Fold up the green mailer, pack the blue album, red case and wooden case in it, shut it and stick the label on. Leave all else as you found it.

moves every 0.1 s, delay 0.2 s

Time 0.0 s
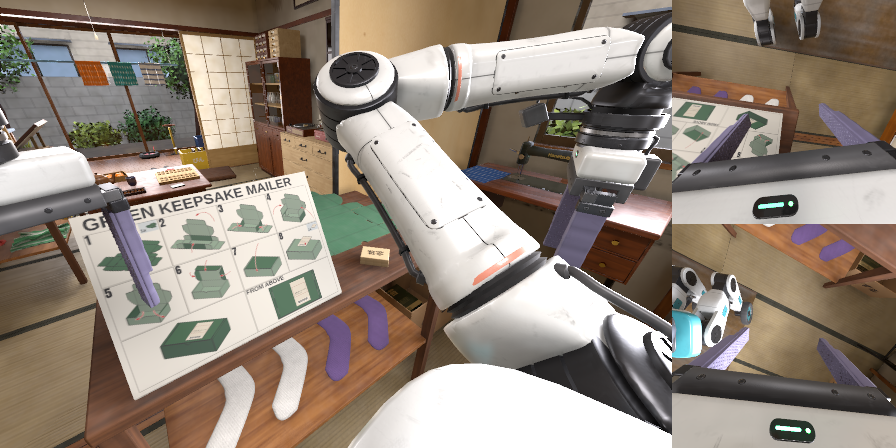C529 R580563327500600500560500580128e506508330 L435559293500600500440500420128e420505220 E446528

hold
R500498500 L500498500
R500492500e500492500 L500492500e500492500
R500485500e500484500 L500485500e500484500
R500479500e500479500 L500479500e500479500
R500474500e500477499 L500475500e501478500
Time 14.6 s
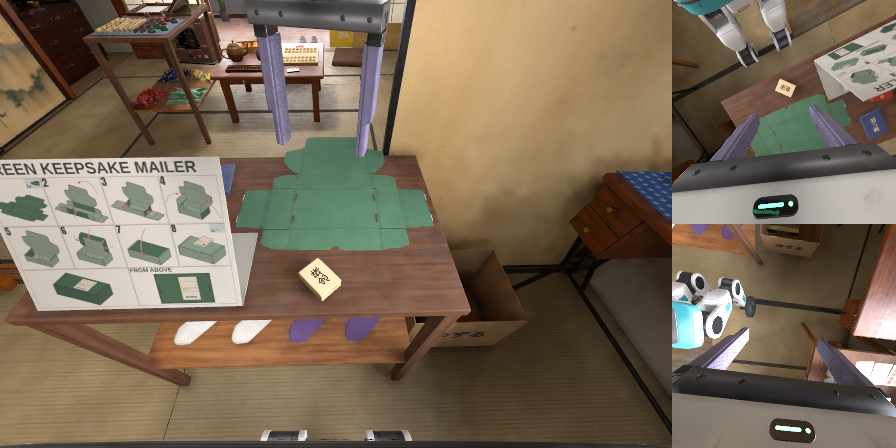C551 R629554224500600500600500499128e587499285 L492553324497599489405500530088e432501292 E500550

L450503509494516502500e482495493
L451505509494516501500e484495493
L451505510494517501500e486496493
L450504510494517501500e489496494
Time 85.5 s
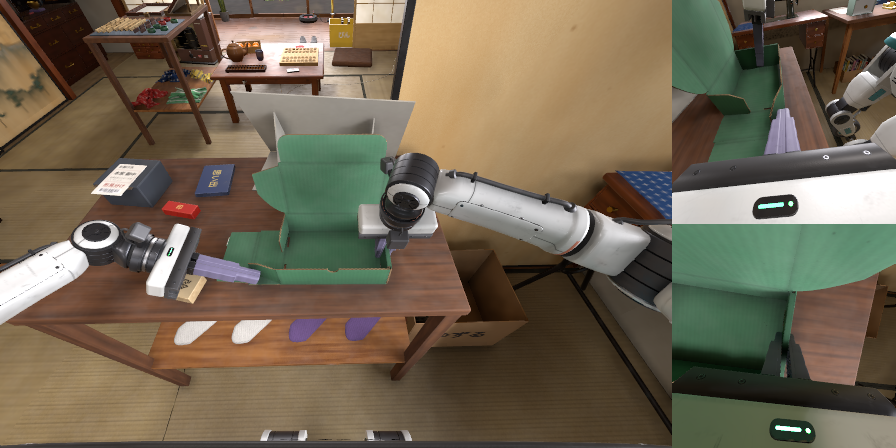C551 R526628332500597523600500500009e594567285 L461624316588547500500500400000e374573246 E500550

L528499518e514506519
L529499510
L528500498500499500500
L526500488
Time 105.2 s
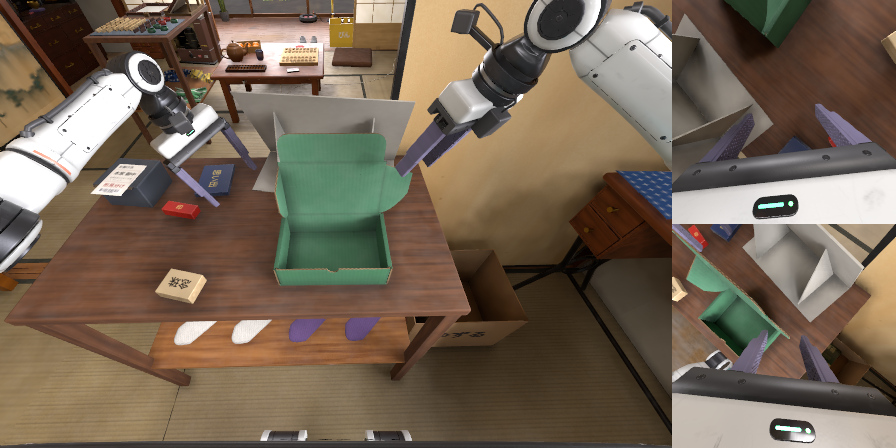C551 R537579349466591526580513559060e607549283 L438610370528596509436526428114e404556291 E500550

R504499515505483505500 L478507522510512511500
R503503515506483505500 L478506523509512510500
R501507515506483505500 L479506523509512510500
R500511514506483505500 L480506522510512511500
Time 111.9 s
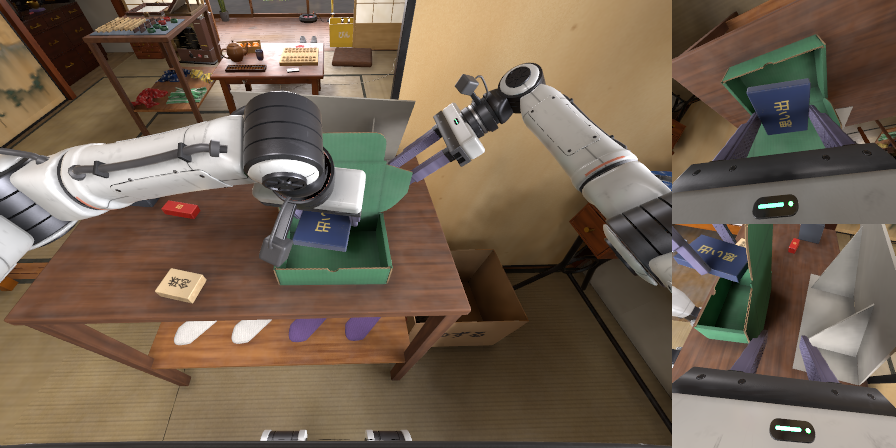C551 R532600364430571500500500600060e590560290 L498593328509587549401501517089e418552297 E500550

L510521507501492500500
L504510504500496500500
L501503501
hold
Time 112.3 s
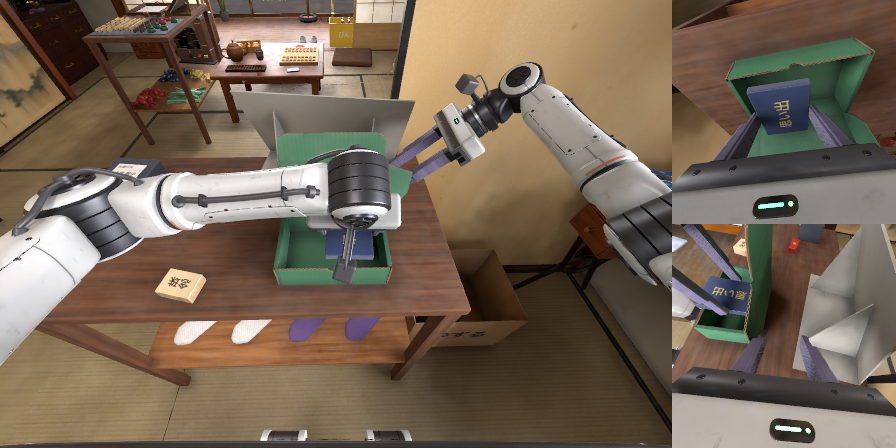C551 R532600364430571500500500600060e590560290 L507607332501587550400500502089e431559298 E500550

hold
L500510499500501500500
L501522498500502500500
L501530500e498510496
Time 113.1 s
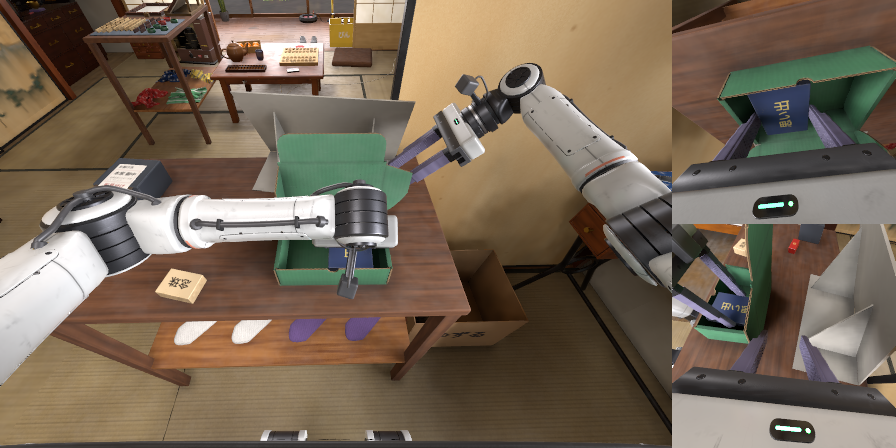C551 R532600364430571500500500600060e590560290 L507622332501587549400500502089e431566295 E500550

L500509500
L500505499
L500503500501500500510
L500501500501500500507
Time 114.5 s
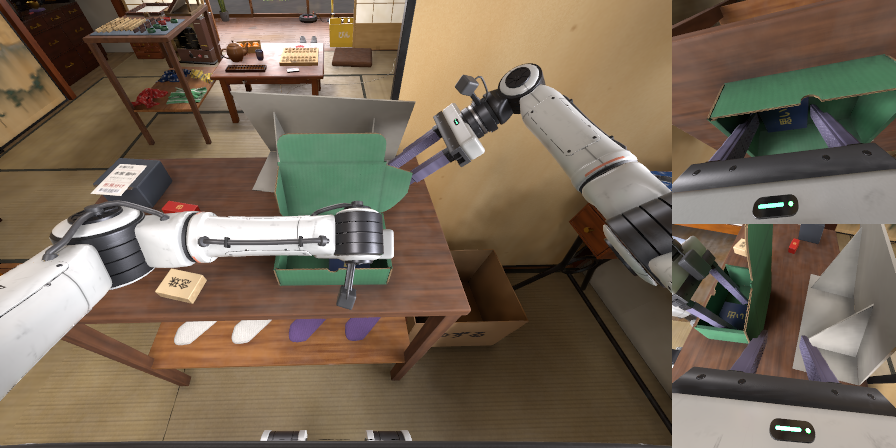C551 R532600364430571500500500600060e590560290 L507623332501586550400500503096e431567295 E500550

L493464498499492500500
L485482494499485500500
L475493491500481500500e498496501
L467497488500481500484e489488502
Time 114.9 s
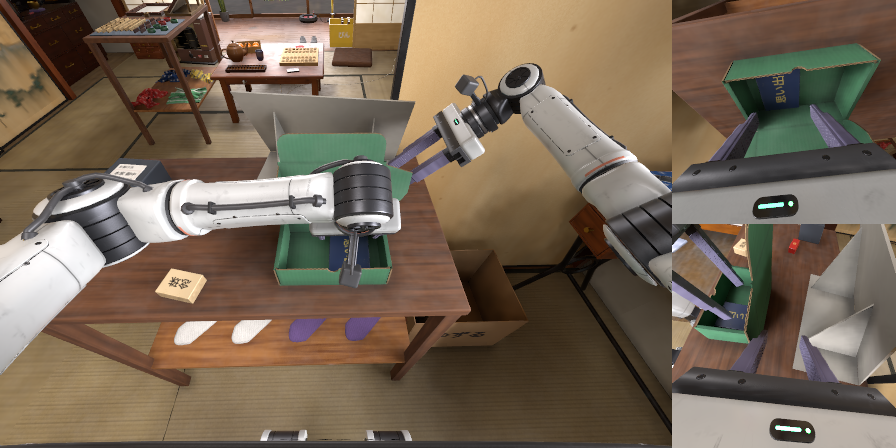C551 R532600364429571500500500600060e590560290 L505609331498587549400500495096e432560298 E500550

L460499487500481501500e481480503
L454501486499481501500e476475502
L451502486499481500500e471474499
L449503486499481500500e468473496
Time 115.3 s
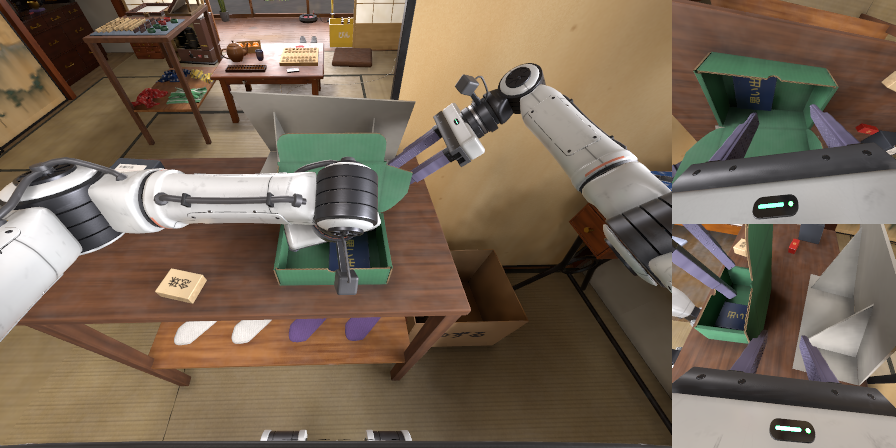C551 R532600364429571500500500600060e590560290 L490608326483587547406500466090e427555298 E500550

L448505486499481500500e470470494
L447506486499481501500e470472492
Re502499500 L447506487499481501500e467485487
R500499500 L447506488499481500500e465498483
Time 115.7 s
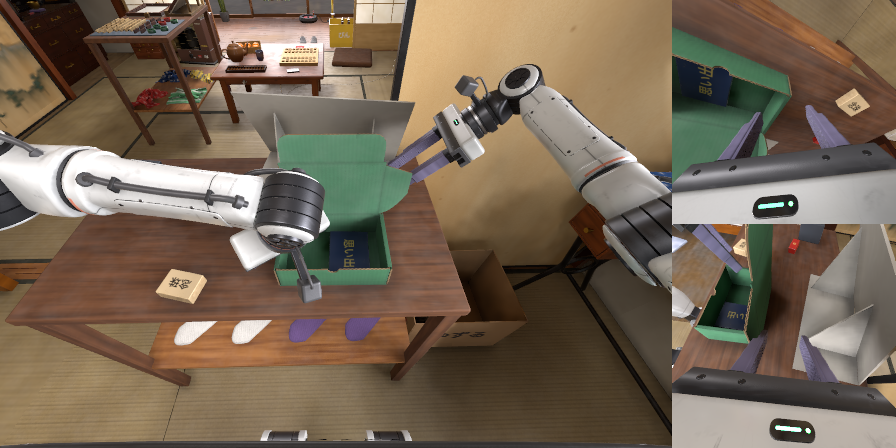C551 R532600364429571500500500600060e590560290 L467609320471587540419501441080e414543297 E500550

L447508489500481500500e464502480
L448509489500481501500e467505479
L451509491500481501500e471503479
L455510492500481501500
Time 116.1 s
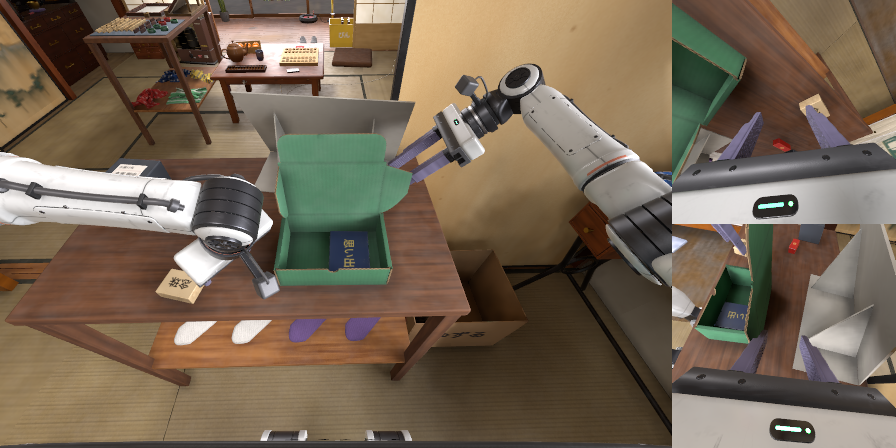C551 R532600364430571500500500600060e591559290 L441613315460587529443500418080e394541287 E500550

L461510494500481501500
L469511496500482501500
L481510498500486500500
L491508499500490500500
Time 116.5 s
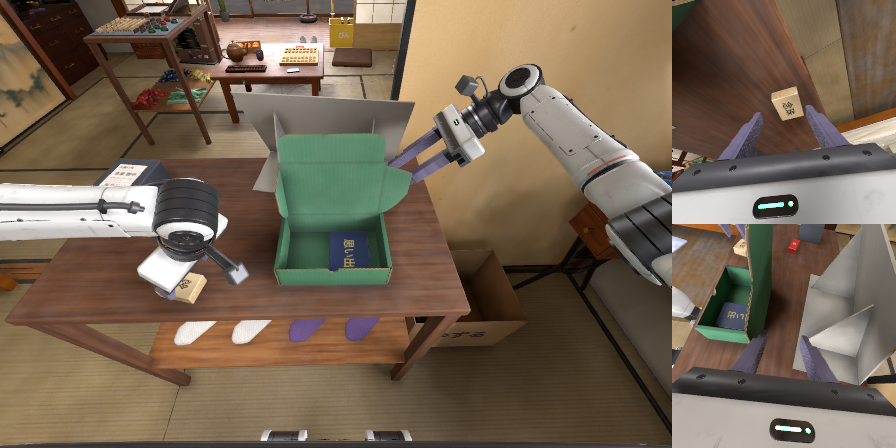C551 R532600364429571500500500600060e591559290 L425617312453587517465500406080e386542281 E500550

L497504499500494501500
hold
L500500500500500500500
hold
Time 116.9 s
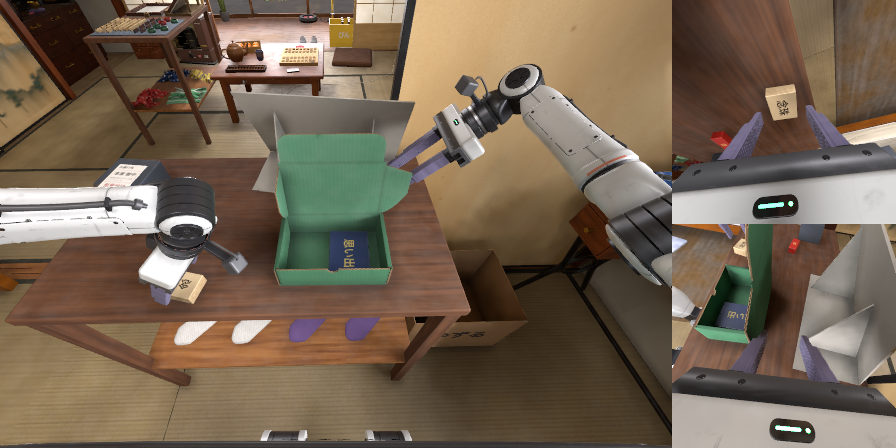C551 R532600364430571500500500600060e591559290 L421620312451587511478500402080e385544279 E500550

hold
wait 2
L501509500
L501518499
L500519499
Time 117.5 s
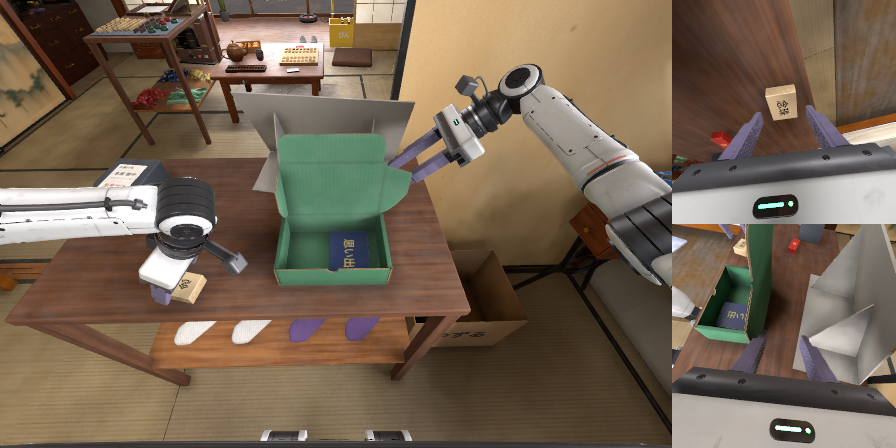C551 R532600364430571500500500600060e591559290 L421620312451587511478500402080e385544279 E500550

L500515500
L501510500
L501506500
hold
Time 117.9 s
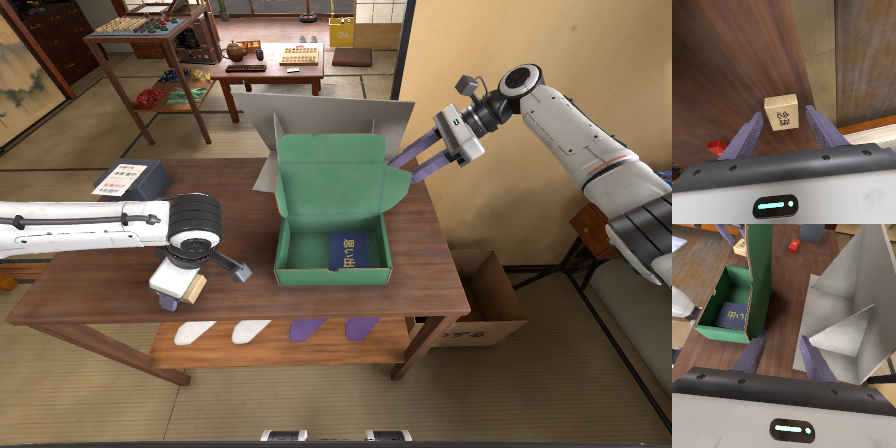C551 R532600364430571500500500600060e591559290 L421627311451587511478500402080e386548280 E500550

hold
L500500500500499500470
Le501496502
hold
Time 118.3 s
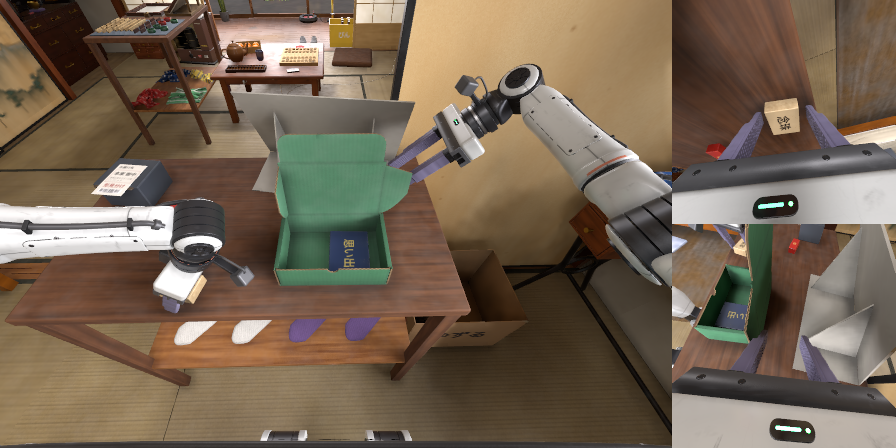C551 R532600364430571500500500600060e591559290 L421629311451587511478500403080e386548280 E500550

hold
hold
hold
hold
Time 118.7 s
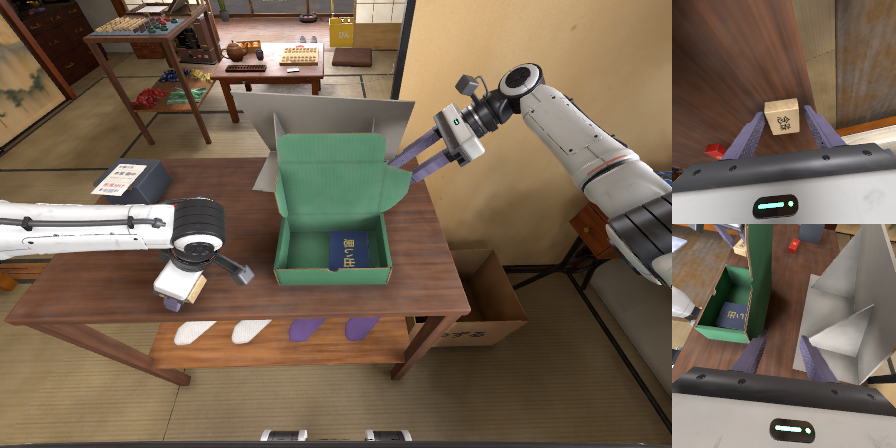C551 R532600364430571500500500600060e591559290 L421629311451587511479500402063e387547280 E500550

hold
L499500500500500500494
hold
L500500500
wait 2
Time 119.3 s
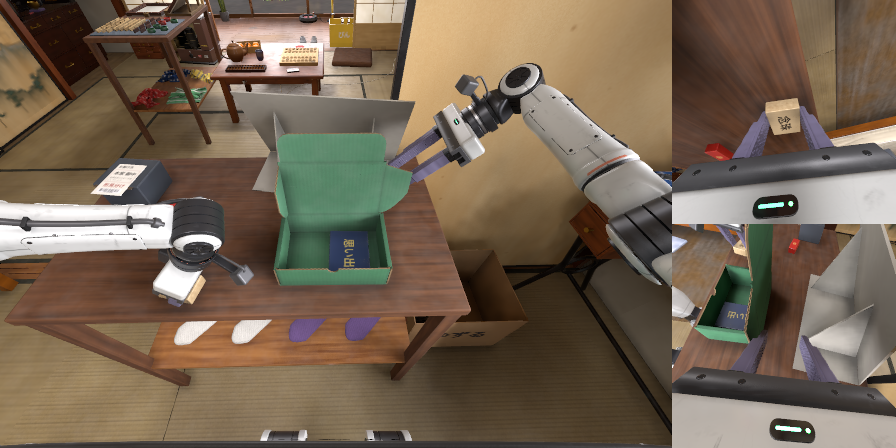C551 R532600364430571500500500600060e591559290 L421629311451587511479500402054e387547280 E500550

L504491498499504499500
L509482494498508498500
L519478488498513497500
L529477484497516497500
L536479483497517498500
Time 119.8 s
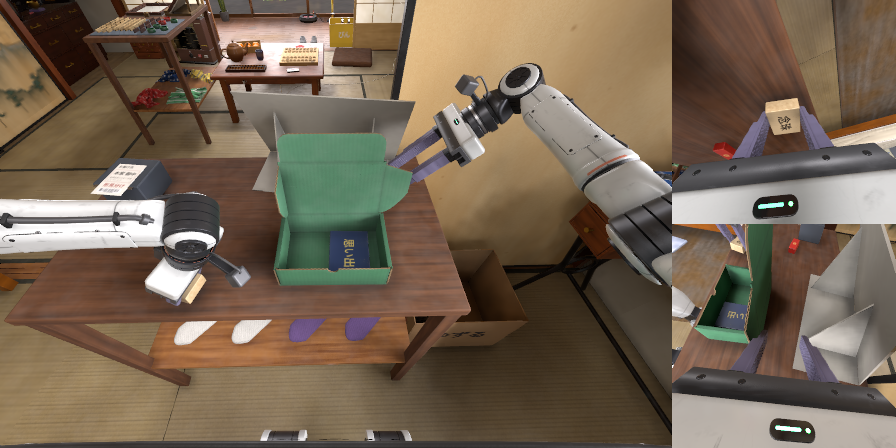C551 R532600364430571500500500600060e591559290 L424624310454588513470499405054e386545280 E500550

L540483484497518498500e518492517
L541486487498518498500
L541488491498518498500
L541489496499518498500e525493518
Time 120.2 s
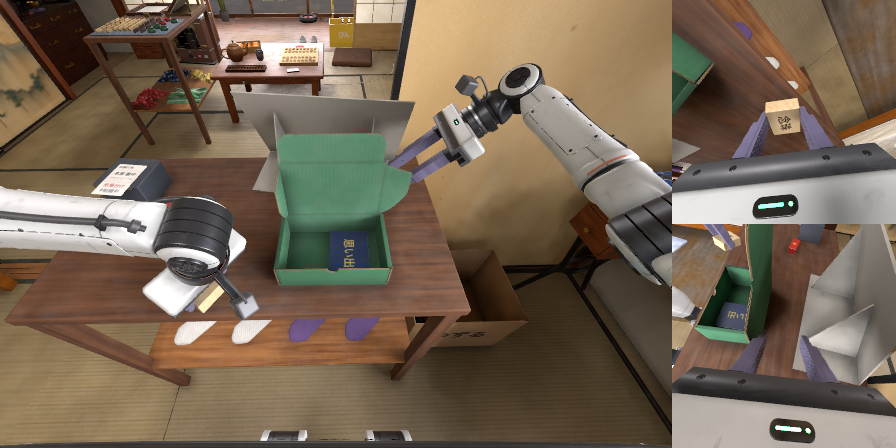C551 R532600364429571500500500600060e591559290 L440615302462590521445497416054e390543284 E500550

Re501498500 L541490500499518498500e528482518
L540491506500518498500e528482515
L538492512500518499500e524489512
L536493519500518499500e520492509
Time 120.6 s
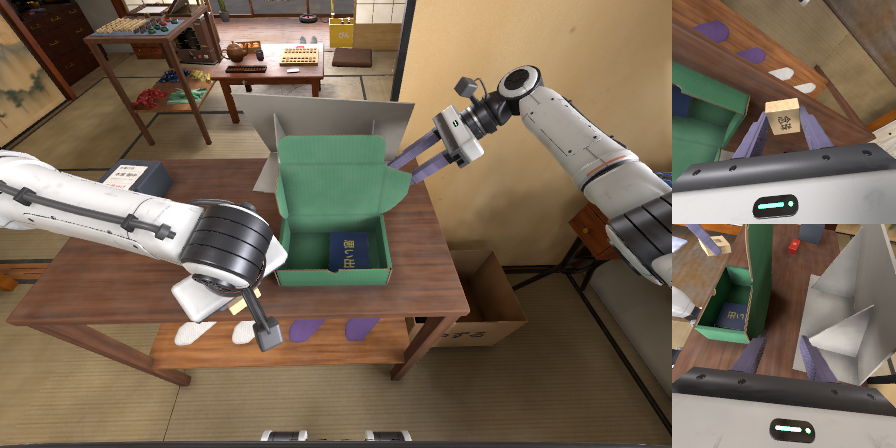C551 R532600364430571500500500600060e591559290 L458611301471591529424497435054e403538292 E500550

Re499502500 L534494524501518499500
L531495530502518499500
L527496535503518499500
L522496540504518499500
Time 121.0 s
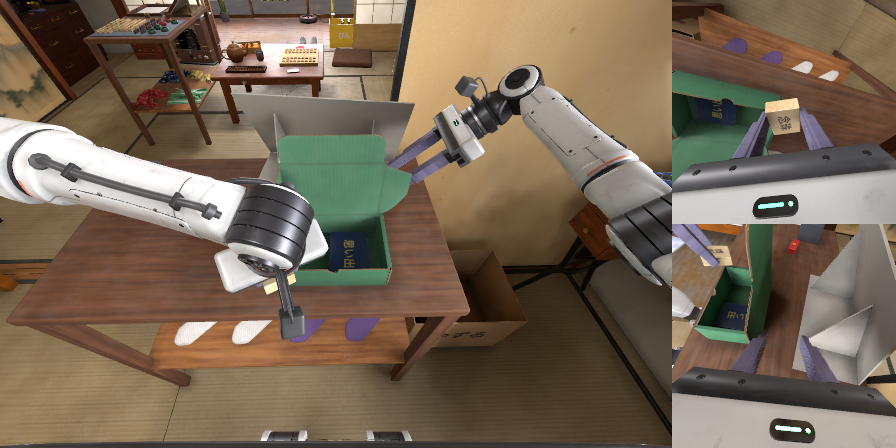C551 R532600364430571500501500600060e591559290 L474608310481591537409498458054e412534297 E500550

L518498542505518500500
L513500541505517500500
L508502536505517500500
L503504523504514500500
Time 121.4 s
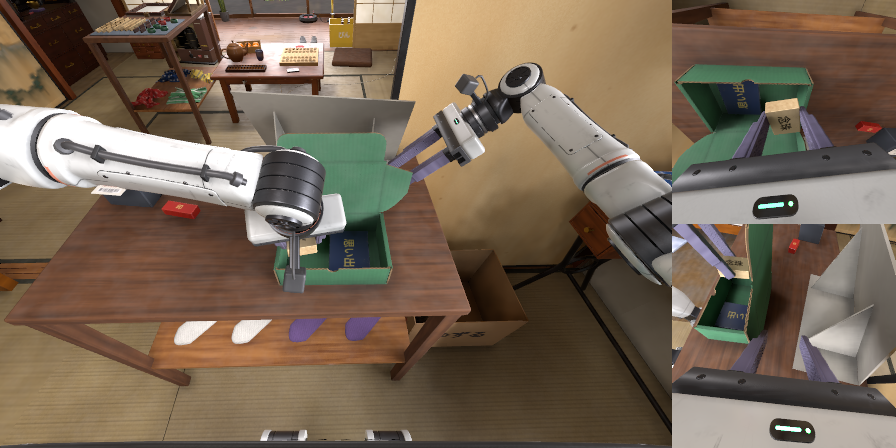C551 R532600364430571500500500600060e591559290 L483606327493589545401500484054e414533297 E500550

L500504511503510500500
L500502504502505500500
hold
hold
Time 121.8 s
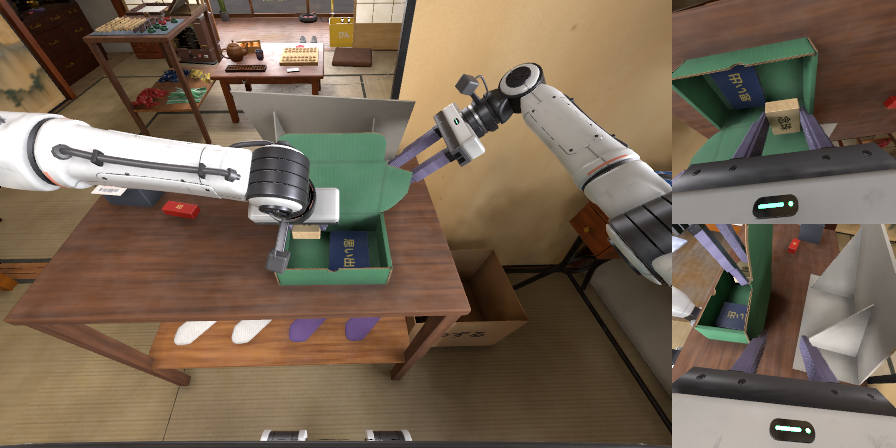C551 R532600364430571500500500600060e591559290 L485608336502587550400500503054e410535296 E500550

L500511500500498500500
L499523501500497500500
L499530502500498500500
L500532503500499500500
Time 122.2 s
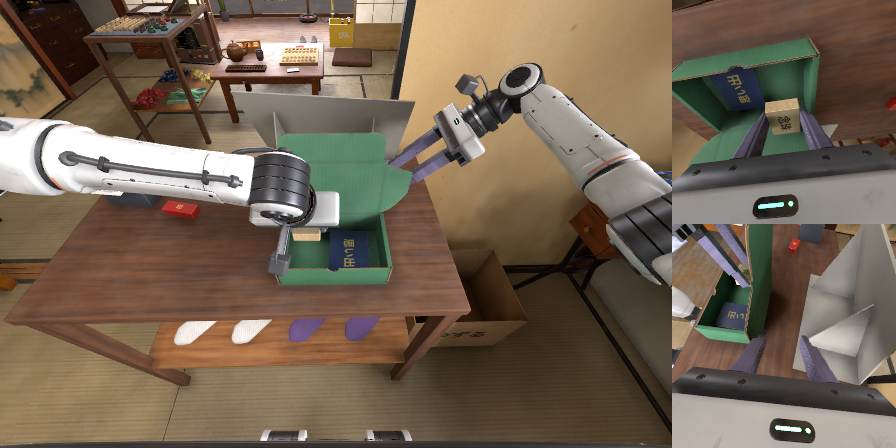C551 R532600364430571500500500600060e591559290 L485613336500587550400500501054e412538296 E500550

L500529502e506514501
L500522501e505508501
L500514500e502506500
L500509500
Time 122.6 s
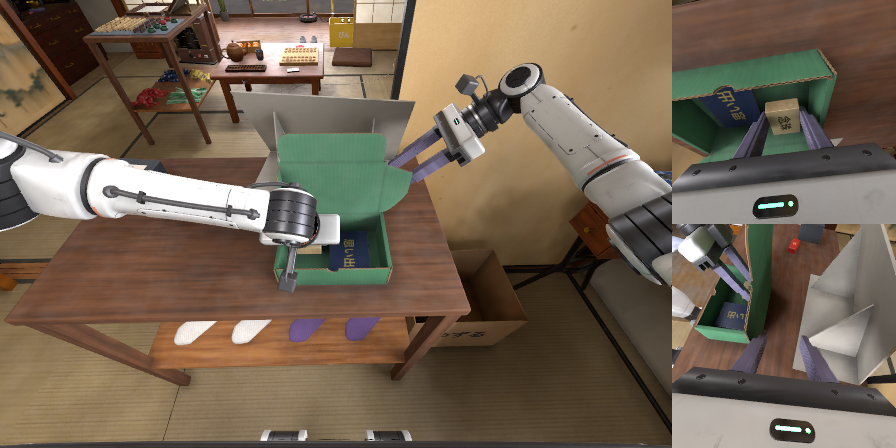C551 R532600364430571500500500600060e591559290 L485624337500587550400500500054e413543297 E500550

L500505500
L500503500500500500510
L500501500500500500507
hold
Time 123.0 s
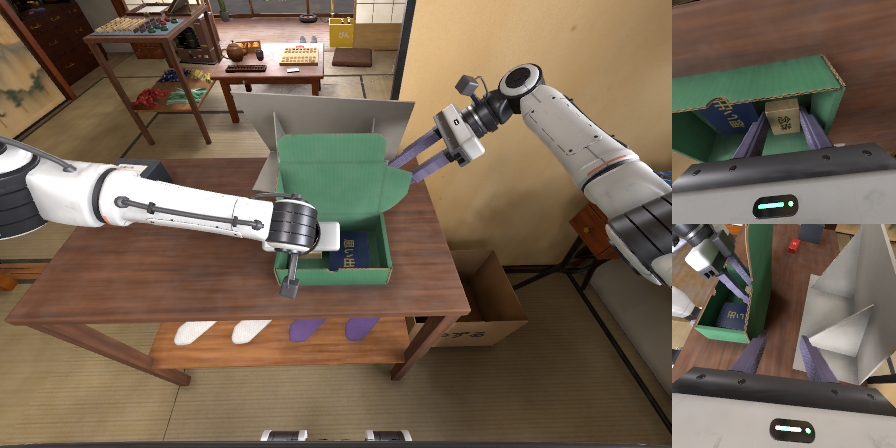C551 R532600364430571500500500600060e591559290 L485628337500587550400500500054e414546297 E500550

hold
hold
hold
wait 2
L500490500
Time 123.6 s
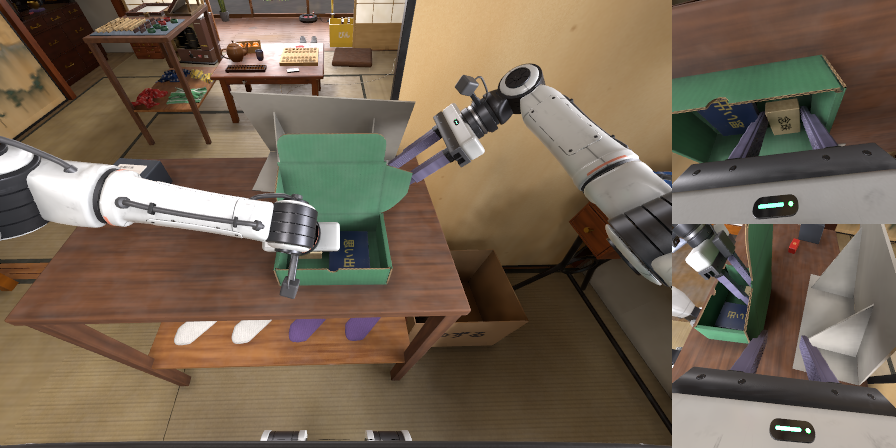C551 R532600364430571500500500600060e591559290 L485628337500587550400500500061e414546297 E500550

L500477500
L500461500
L498454499500499500500e494473500
L489467494498493499500
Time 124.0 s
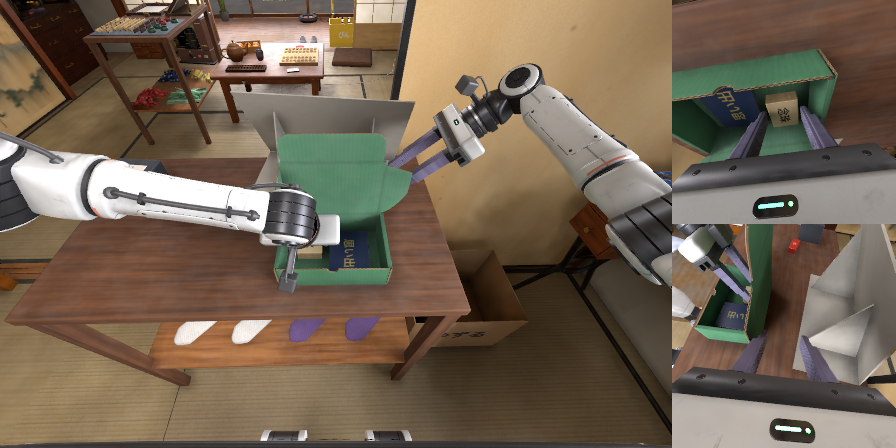C551 R532600364429571500500500600060e591559290 L485621337500587550400500500061e413544297 E500550

L478486488497486498500
L467498486497483498500
L460502487497483498496
L455504491496483497500e469502484
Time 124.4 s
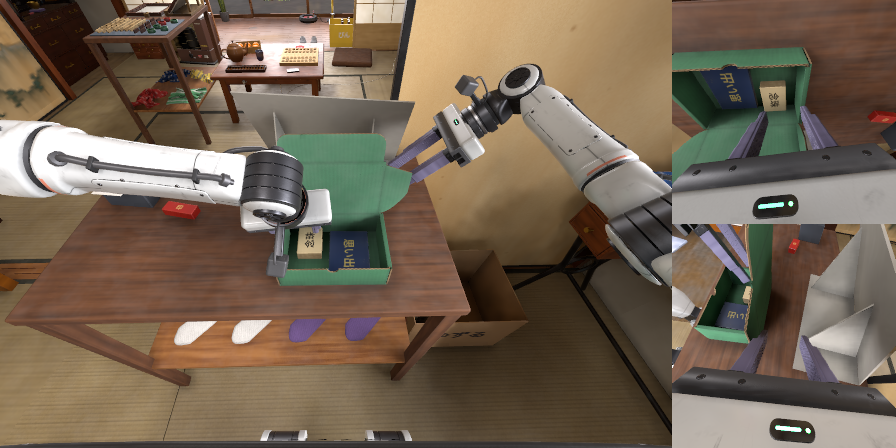C551 R532600364429571500500500600060e591559290 L478609334495588547401502486061e409536295 E500550

L454505496496483497500e469500482
L453506501496483497500e471500481
L454506505496483497500e473501480
L454505510496484497500e477501481
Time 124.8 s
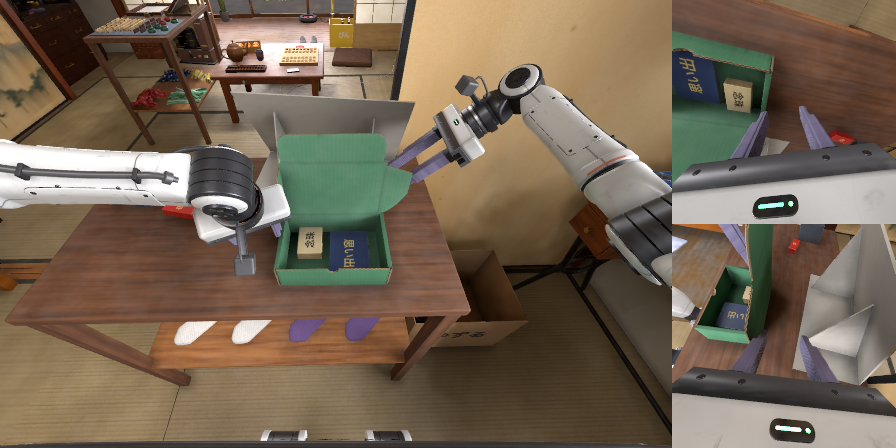C551 R532600364429571500500500600060e591559290 L459611331488591540408505461057e396537289 E500550

L454504514496484497500
L455505518496483497500
L457505521496483496500
L458504523496484496500
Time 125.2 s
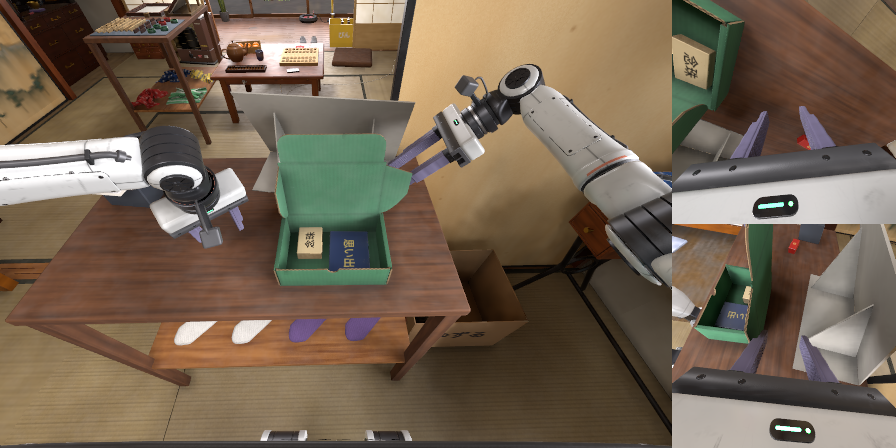C551 R532600364429571500500500600060e591559290 L438613336484594531421506438057e385538280 E500550

L459504525496484496500
Re500500501 L462504528496484496500e504500504
L463505529496484496500e509499510
L466504530496484496500
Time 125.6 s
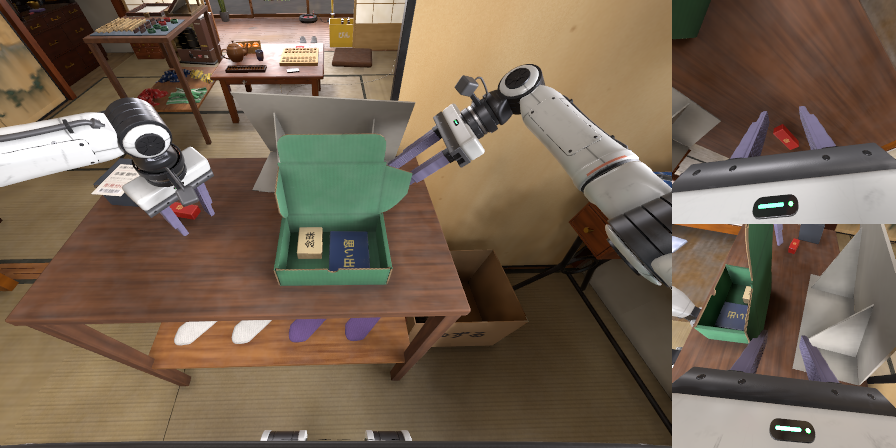C551 R532600364430571500500500600060e591559290 L420616347484597520440506420057e382539277 E500550

L468505530496484496500
L472507528496484496500
L477508524496485497500
L486507517497488498500
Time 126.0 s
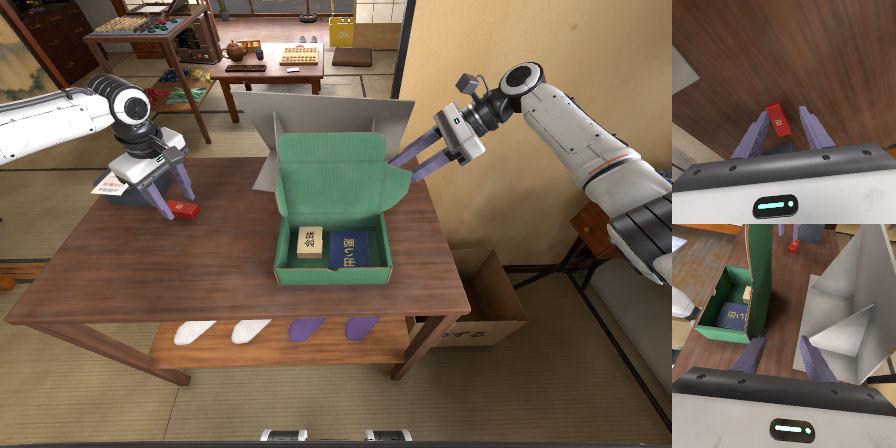C551 R532599364430571500501500600060e591559290 L404618361487599507465502407057e391540285 E500550

L493507509498491498500
L497504503500495499500
hold
hold
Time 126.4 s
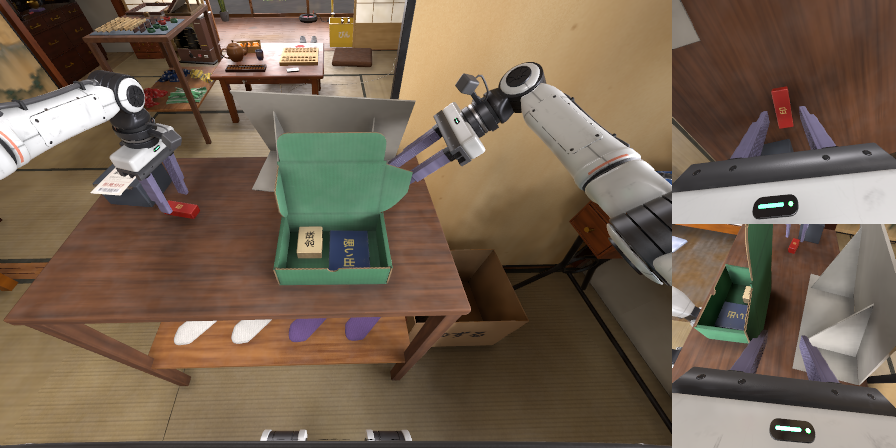C551 R532599364430571500501500600060e591559290 L400620366490600502478500402057e399543290 E500550

hold
hold
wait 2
L500508500
L499516500
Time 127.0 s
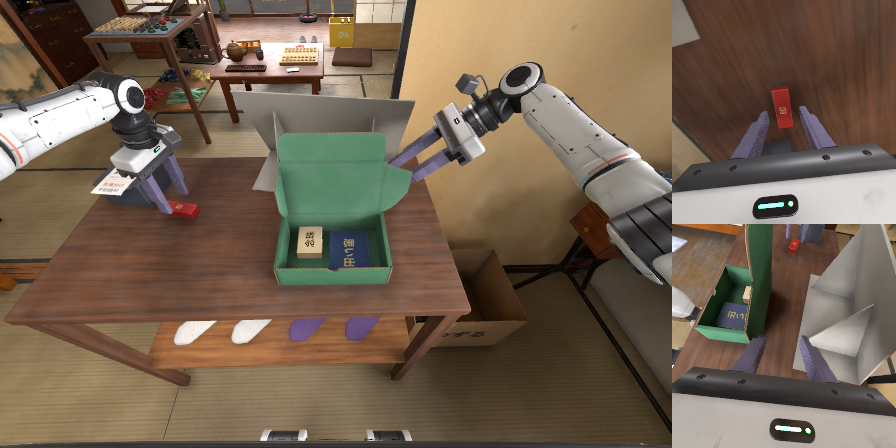C551 R532599364430571500500500600060e591559290 L400620366490599503478500402057e399543290 E500550

L500518500
L500514500
L500510500
L500506500
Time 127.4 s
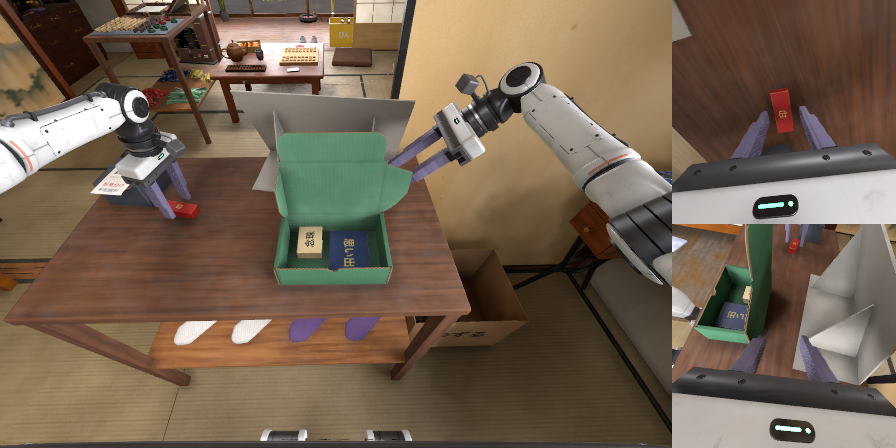C551 R532599364430571500500500600060e591559290 L400626366490599502478500402057e400546290 E500550

hold
hold
hold
L500500500500500500470
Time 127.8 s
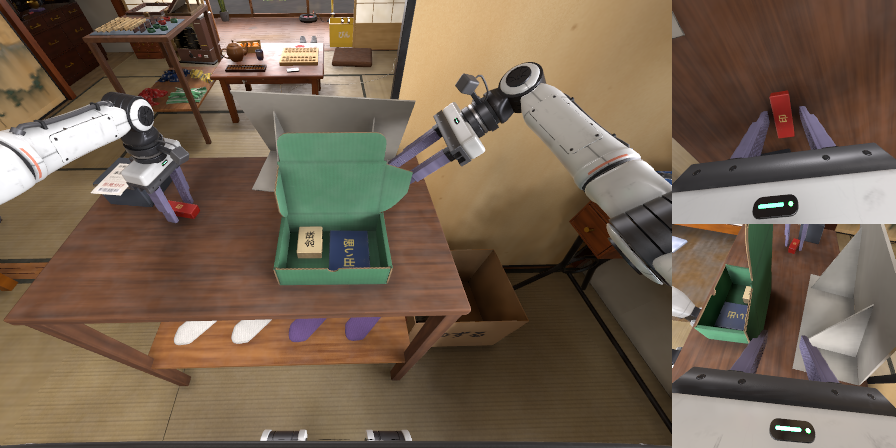C551 R532599364430571500500500600060e591559290 L400629366490599503478500402057e400547290 E500550

hold
hold
hold
hold
hold
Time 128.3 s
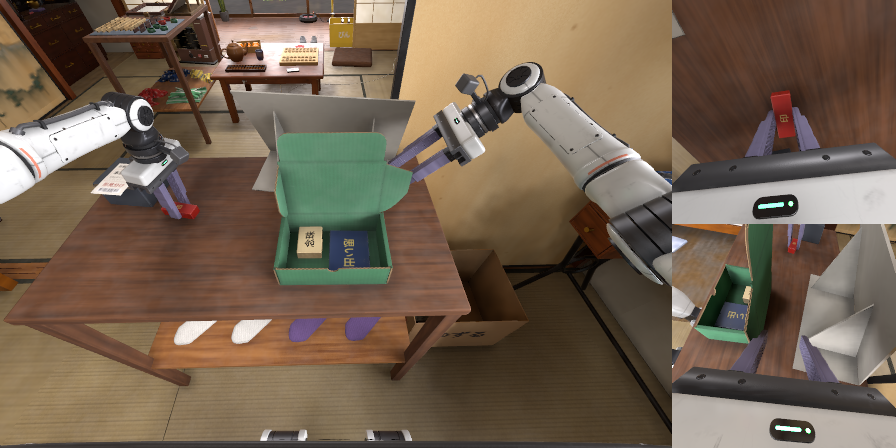C551 R532599364430571500500500600060e591559290 L400629366490599503478500402031e400547290 E500550

L500500500500500500495
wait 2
L505492495500503499500
L511483488500507499500
L521479479500512499500e474485483
L531480470500515498500e472484480
L537483466500516498500
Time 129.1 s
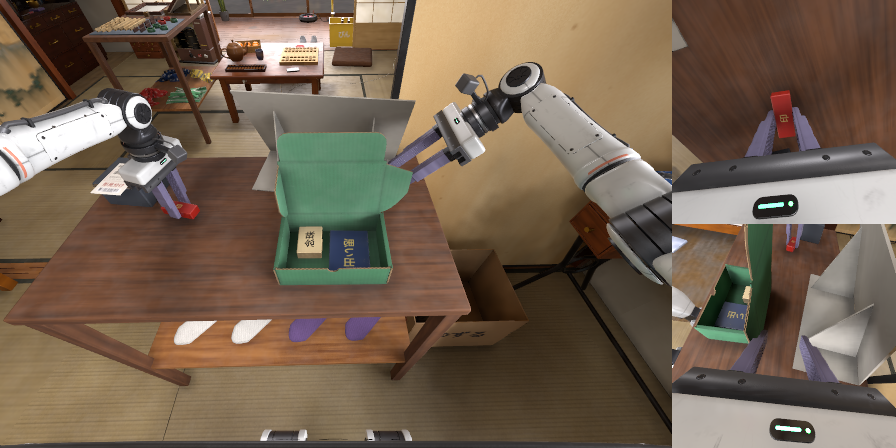C551 R532599364429571500500500600060e591559290 L402625363491599503473501404031e396545288 E500550

L539486466499516498500
L541488468499516498500
L543490470499516498500
L544491472500516499500
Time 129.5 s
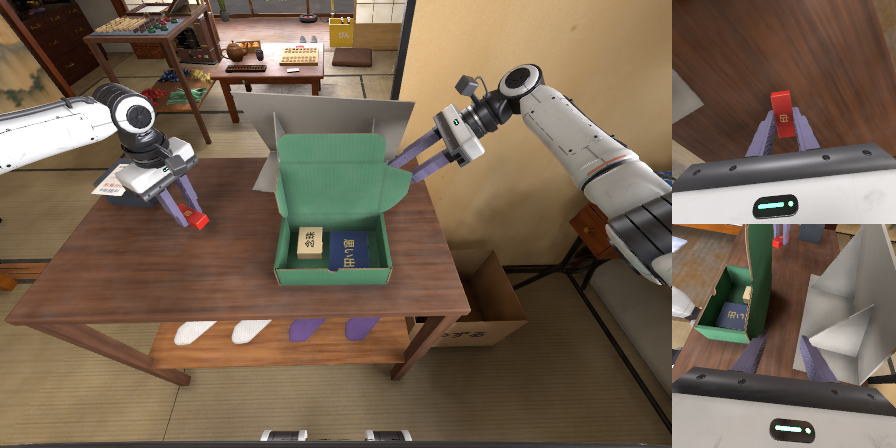C551 R532600364429571500500500600060e591559290 L417618349493600506451502413031e385540280 E500550

L545491473500516499500
L547491475499516499500e509494509
L548492478499515499500e513493513
L549493481500515499500
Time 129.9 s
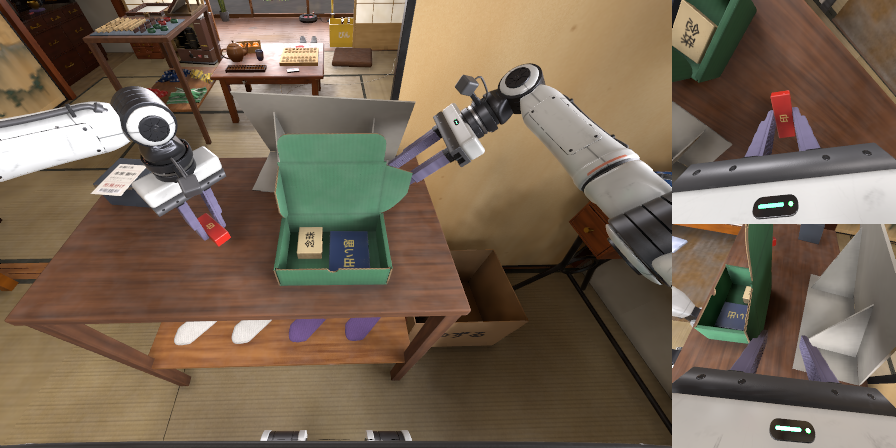C551 R532600364429571500500500600060e591559290 L436614336496600508431503427031e384540279 E500550

L549494483500516500500
L550493487500516500500
L552494490500516500500
L552495494500516500500e535497521
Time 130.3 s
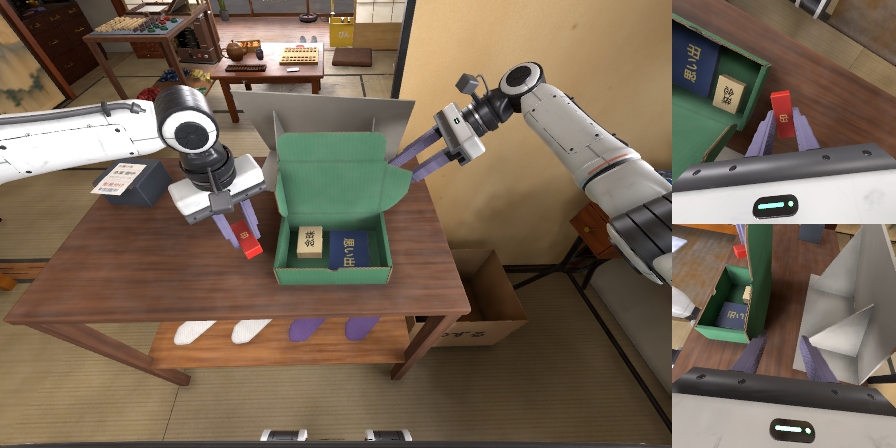C551 R532599364430571500500500600060e591559290 L457610327499600508416503446031e392537286 E500550

L552495499500516500500e540497520
L552495504501515500500e543497518
L551497508501515500500e547499516
L550498515501515501500e547499512
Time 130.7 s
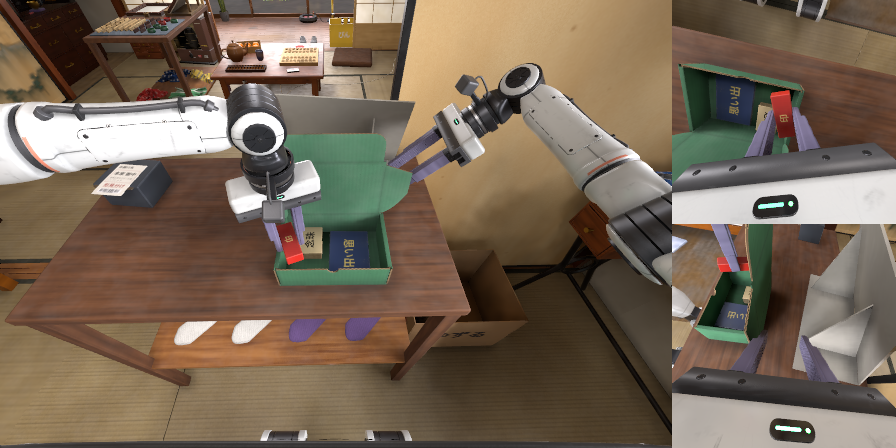C551 R532600364430571500500500600060e591559290 L480608325500600508405503468031e409537295 E500550

L546500519501515501500e548500509
L534502517502513501500
L520503513502509501500
L508503507501505500500
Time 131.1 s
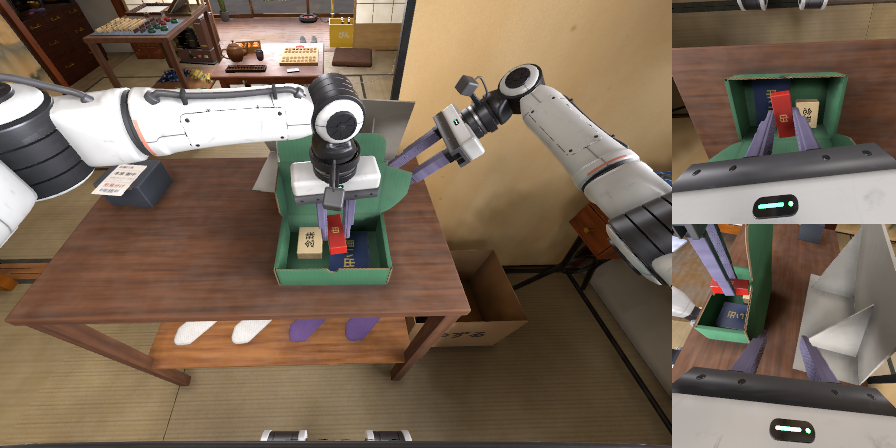C551 R532600364430571500500500600060e591559290 L502607330500600509400501491031e430536301 E500550

hold
hold
hold
L499509502504500500500
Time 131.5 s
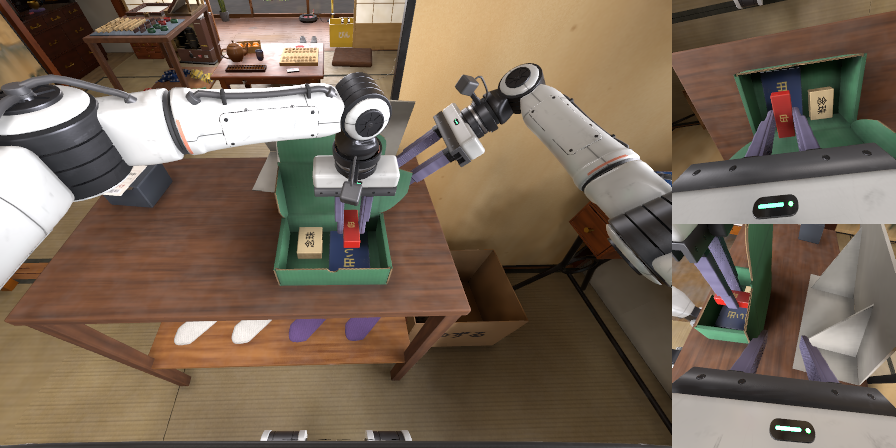C551 R532600364430571500500500600060e591559290 L507608333500599510400500500031e436537301 E500550

L499519503507500500500
L499525503505500500500
L500527503
L500524502
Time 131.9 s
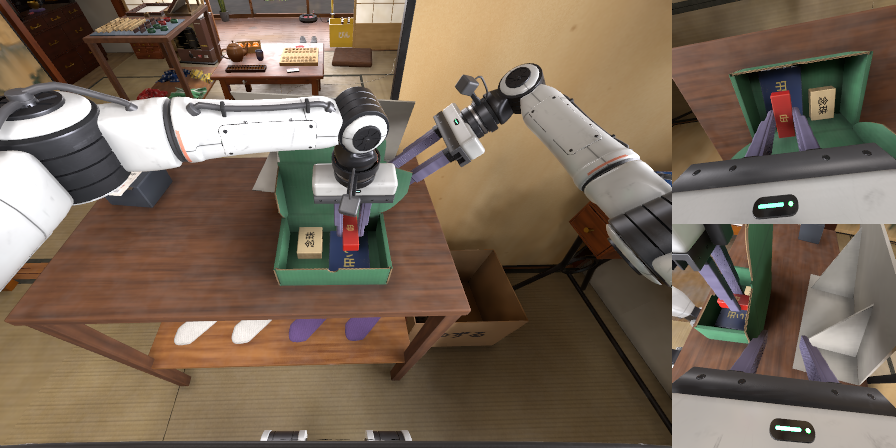C551 R532600364430571500500500600060e591559290 L507612334500599515400500500031e435539301 E500550

L500518501
L500512500
L500508500e501500500
L500505500
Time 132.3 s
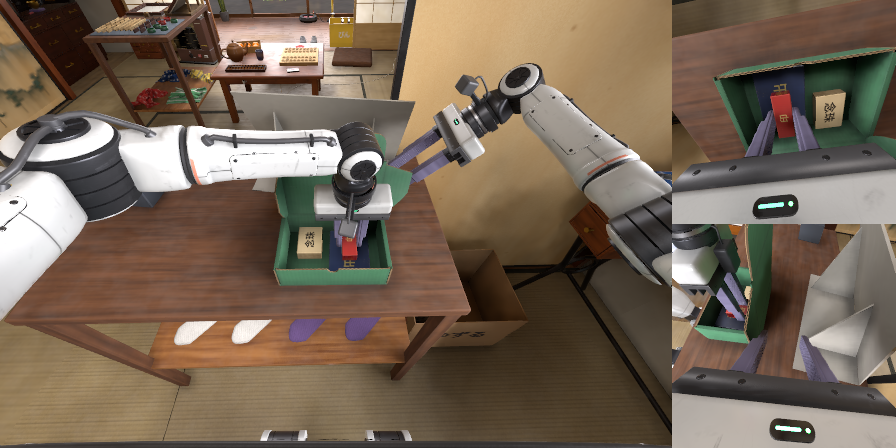C551 R532600364430571500500500600060e591559290 L507623335500599517400500500031e436544301 E500550

L500504500500500500510
L500504500500500500507
hold
hold
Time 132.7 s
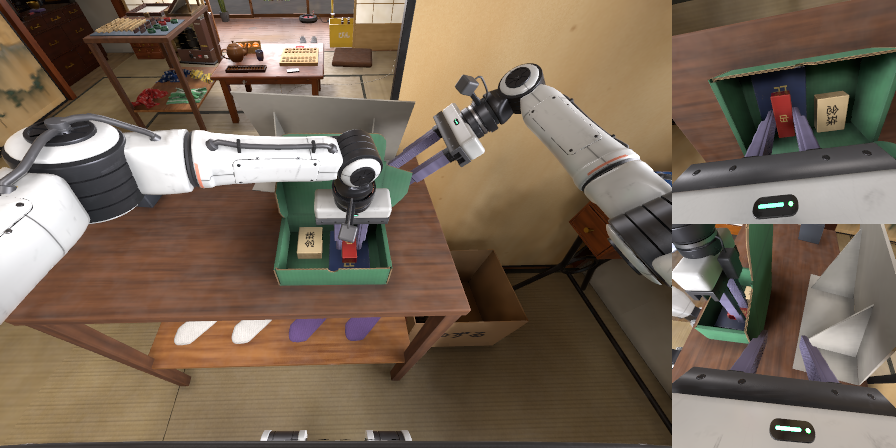C551 R532600364430571500500500600060e591559290 L507625335500599517400500500031e437544301 E500550

L500501500501500500500
hold
hold
L500500500
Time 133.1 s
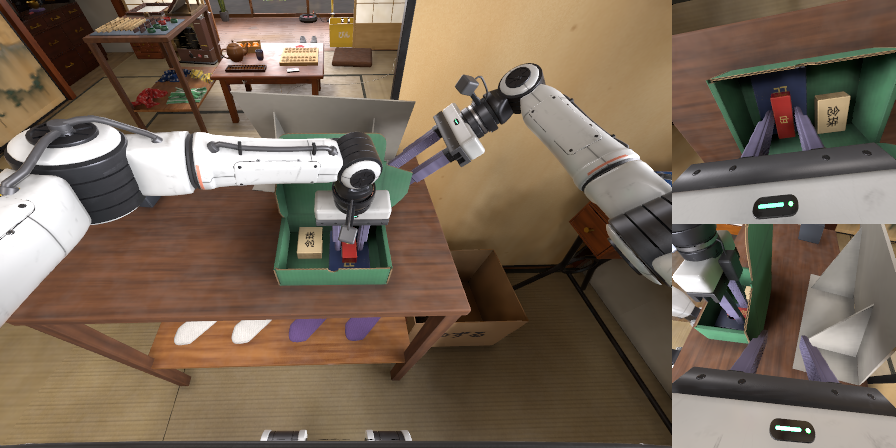C551 R532600364430571500500500600060e591559290 L507625335500599517400500500038e437545301 E500550

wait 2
L500489500
L500477500
L500467500
L500463500499499500500
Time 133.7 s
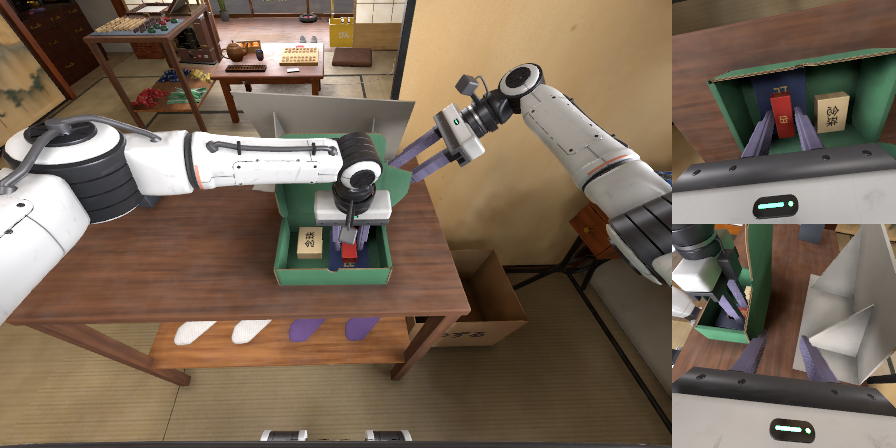C551 R532600364430571500500500600060e591559290 L507624335500599517400500500038e436544301 E500550

L498474499497494497500
L497488498494488493480
L495495495493486492500
L493497494493486492500
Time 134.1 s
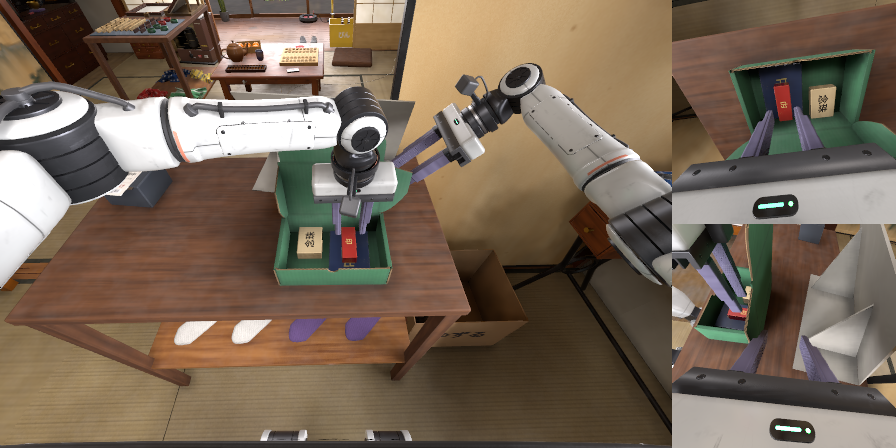C551 R532600364429571500500500600060e591559290 L506610335503599514400504493038e433538301 E500550

L492499492493486491500e478502497
L491499490493486491500e477504496
L490498489493486492500
L489499489493485492500
